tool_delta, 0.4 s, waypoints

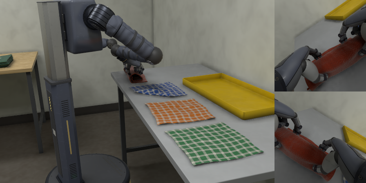R -29 487 1805, 6 97 23, 95 -12 28, 47, tips 15 10 124, 24 74 125, 6 71 125, -10 40 60, -21 40 54. L -53 486 1932, 14 97 -19, -99 12 -8, 49, tips 15 -9 124, 24 -75 125, 7 -72 125, -10 -40 59, -21 -40 54. Base. Camera 530, -1 32 95, 100 4 0

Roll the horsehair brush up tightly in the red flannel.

R506489495529503503485t501525496i498487497m500490497r500501497l500500498 L499515492473503491485t501474496i498513497m499512497r500499497l500499498 B500500500
